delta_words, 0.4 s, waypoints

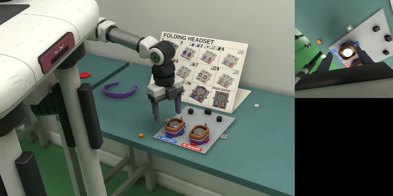R -9 737 1175, 0 100 0, 85 0 53, 74. Base. Camera 1546, -5 49 87, 99 10 0

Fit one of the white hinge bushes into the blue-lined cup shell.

R left 85 up 8 away 48 cw 13 close 40
